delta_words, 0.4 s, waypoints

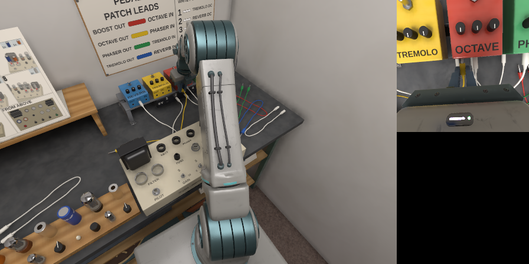R -78 561 747, -16 96 24, 83 1 55, 13. Base. Head -30 50. Camera 666, 0 76 65, 100 0 0

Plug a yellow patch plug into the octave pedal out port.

R left 10 down 1 away 14 tipaway 0 close 13
